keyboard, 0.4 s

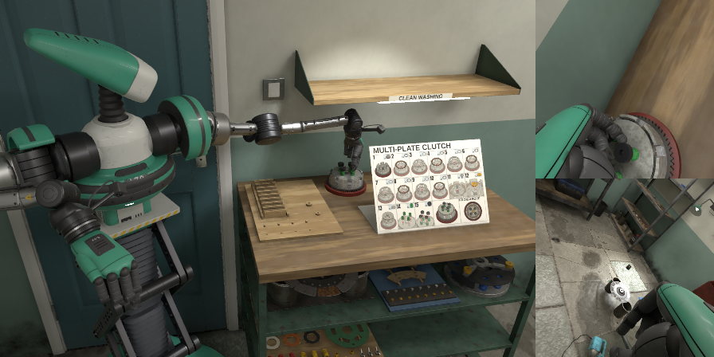R -252 523 567, 10 99 -9, 80 -13 -59, 5, tips 15 32 125, 16 61 126, 7 43 74, -10 40 66, -21 39 59. L 346 688 1501, -9 98 -19, -36 -21 -91, 28, tips 15 -19 124, 15 -80 126, 6 -44 74, -10 -40 66, -22 -39 60. Base. Camera 801, 0 44 90, 100 0 0

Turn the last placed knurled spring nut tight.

L> d3 r5 s15 x4 index 1 3 0
